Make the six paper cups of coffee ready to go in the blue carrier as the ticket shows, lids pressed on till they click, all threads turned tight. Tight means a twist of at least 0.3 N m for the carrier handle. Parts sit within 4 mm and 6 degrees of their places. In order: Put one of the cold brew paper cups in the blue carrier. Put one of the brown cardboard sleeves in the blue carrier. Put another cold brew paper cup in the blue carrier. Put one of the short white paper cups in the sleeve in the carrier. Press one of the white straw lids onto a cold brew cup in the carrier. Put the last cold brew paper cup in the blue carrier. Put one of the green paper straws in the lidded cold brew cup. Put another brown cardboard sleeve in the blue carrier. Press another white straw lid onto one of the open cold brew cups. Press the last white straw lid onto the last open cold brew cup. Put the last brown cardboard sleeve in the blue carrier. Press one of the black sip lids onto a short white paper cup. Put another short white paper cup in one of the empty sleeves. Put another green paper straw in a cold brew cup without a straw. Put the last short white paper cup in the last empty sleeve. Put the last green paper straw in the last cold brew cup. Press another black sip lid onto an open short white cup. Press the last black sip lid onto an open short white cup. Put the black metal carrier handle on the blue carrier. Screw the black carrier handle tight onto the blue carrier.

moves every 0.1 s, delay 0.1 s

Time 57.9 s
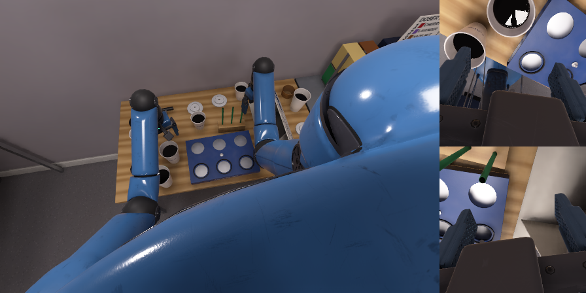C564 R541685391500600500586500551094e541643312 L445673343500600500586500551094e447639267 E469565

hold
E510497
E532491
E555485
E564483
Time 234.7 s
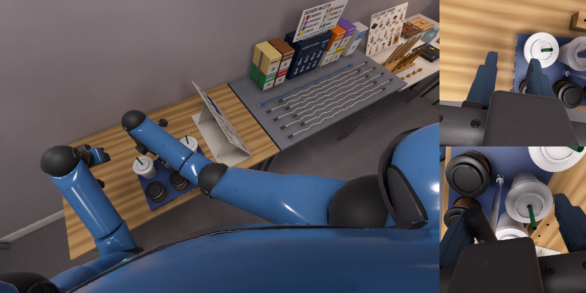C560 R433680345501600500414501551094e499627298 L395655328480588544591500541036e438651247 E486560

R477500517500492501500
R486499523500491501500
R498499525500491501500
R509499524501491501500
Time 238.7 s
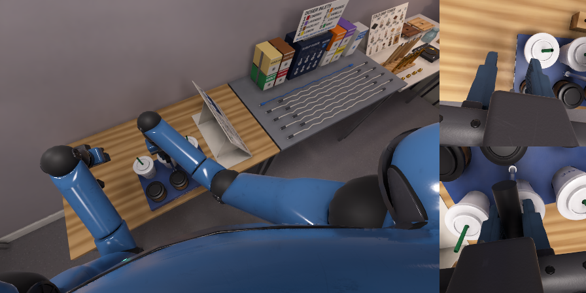C560 R445682345500600500408500461025e507634296 L395655328480588544591500541036e439651247 E486560

R501500500500545500500
R502500501500550500500
R502500501500549500500
R502500501500545500500
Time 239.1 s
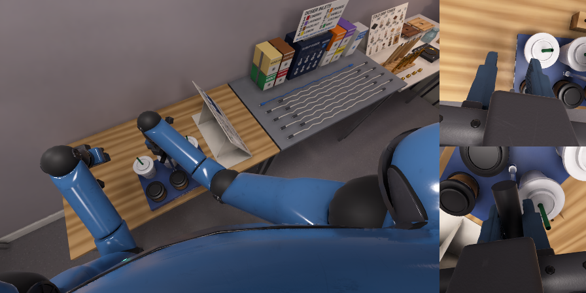C560 R445682346500600500404500528025e507633296 L395655328480588544591500541036e439651247 E486560

R502500501500537500500
R502500500500530500500
R502500500500524500500
R502500500500519500500
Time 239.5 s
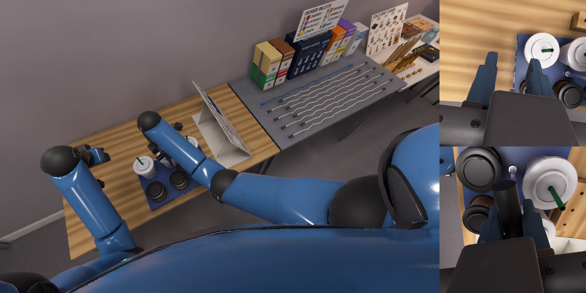C560 R445682345500600500430500572025e507633296 L395655328480588544591500541036e439651247 E486560

R502499500500516500500
R502499500500514500500
R502499500500513500500
R502499500500512500500
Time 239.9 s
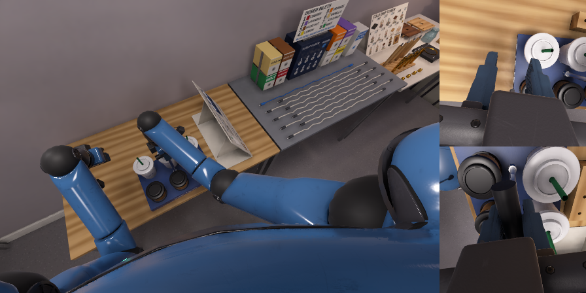C560 R445682345500600500447500585025e507633296 L395655328480588544591500541036e439651247 E486560

hold
R502499500500504500500
hold
hold
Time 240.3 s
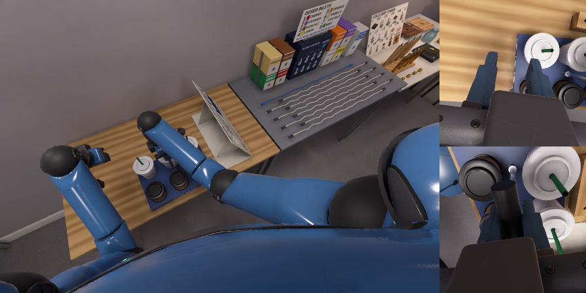C560 R445682345500600500453500588025e507633296 L395655328480588544591500541036e439651247 E486560

R502499500500501500536
hold
R502498500
hold
R501499500500500500500
R500498500
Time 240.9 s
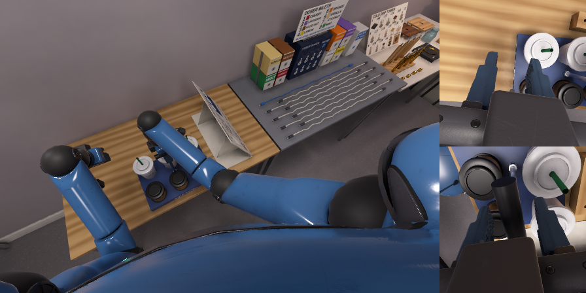C560 R446682345500600500453500588057e507633296 L395655328480588544591500541036e439651247 E486560

R499489500
R499480500
R499474499501500502500
R497470498502501505500
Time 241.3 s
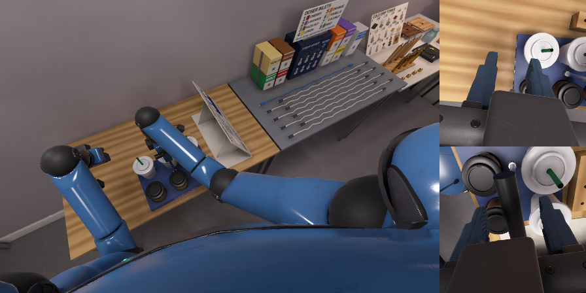C560 R445676345500600500453500588061e507633296 L395655328480588544591500541036e439651247 E486560

R495466496504502509500
R493463494507502512500
R492461493508502514500
R492461492508503514500
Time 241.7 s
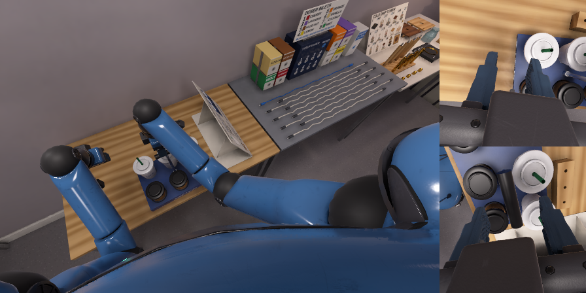C560 R443660344485598509457486589061e508635294 L395655328480588544591500541036e439651247 E486560

R494467493507503512500
R497477495505502509500
R498488498
hold
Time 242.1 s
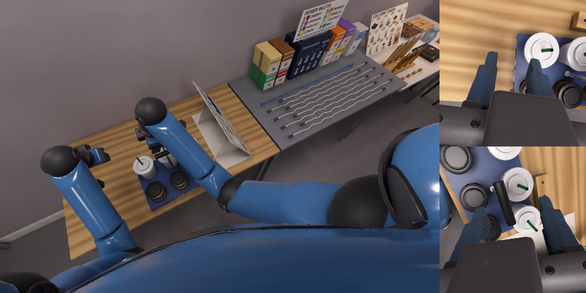C560 R441647341469593518463471588061e511638291 L395655328480588544591500541036e439651247 E486560

hold
hold
hold
hold
hold
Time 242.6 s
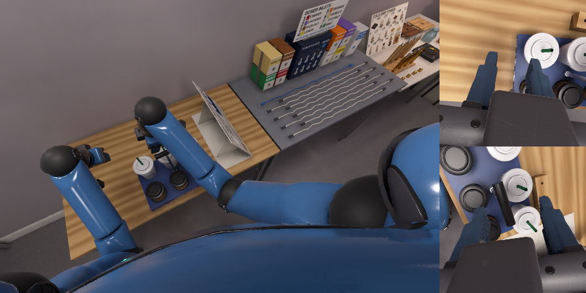C560 R440647341470594518463471588061e511638291 L395655328480588544591500541036e439651247 E486560

hold
hold
hold
hold
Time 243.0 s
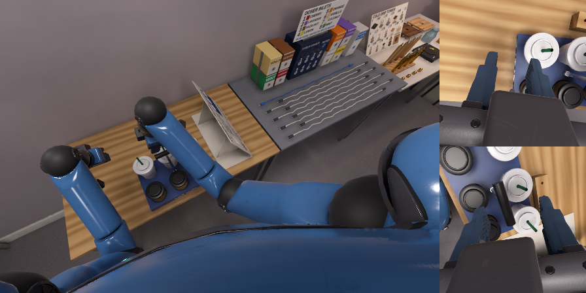C560 R440647341470594518463471588061e511638291 L395655328480588544591500541036e439651247 E486560

hold
hold
hold
hold
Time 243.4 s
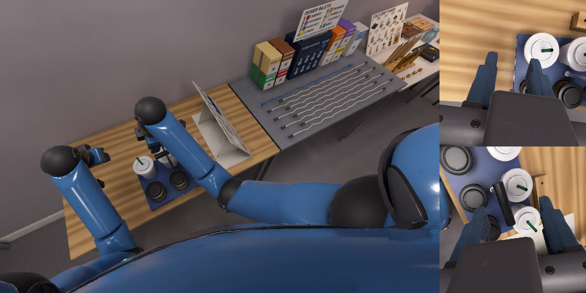C560 R440647341470594518463471588061e511638291 L395655328480588544591500541036e439651247 E486560

done
